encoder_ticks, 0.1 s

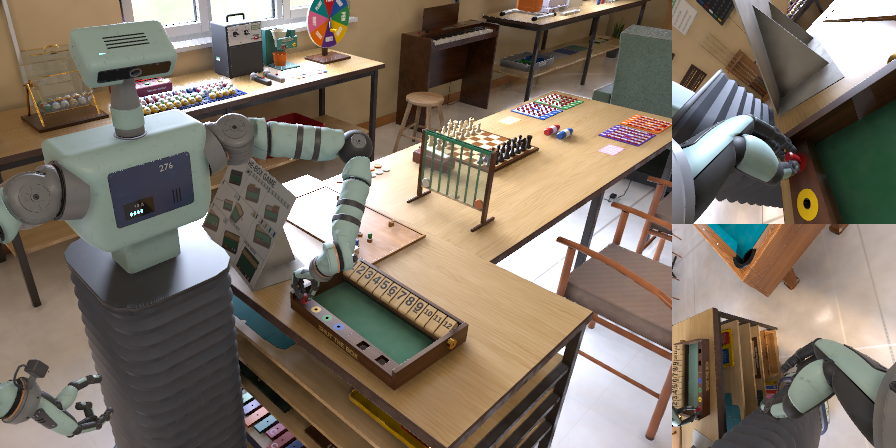R joints 32 78 -32 94 147 -84 88, 420 -293 261, -33 91 -27, 53 -6 -85, 28, tips 13 11 104, 13 67 105, 5 37 62. L joints 60 72 -99 111 -95 81 30, 229 300 60, -6 -1 -100, 97 25 -6, 6, tips 13 -29 104, 20 -49 105, 5 -47 104. Torso joints 333. Base. Camera 1163 -469 973, -63 59 -50, 68 73 1
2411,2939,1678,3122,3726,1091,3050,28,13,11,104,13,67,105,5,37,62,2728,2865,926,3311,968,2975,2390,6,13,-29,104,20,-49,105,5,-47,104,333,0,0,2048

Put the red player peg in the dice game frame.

2411,2939,1678,3122,3726,1090,3050,29,13,11,104,13,67,105,5,37,63,2725,2860,926,3304,967,2972,2389,0,14,-39,101,19,-42,103,5,-45,103,333,0,0,2048
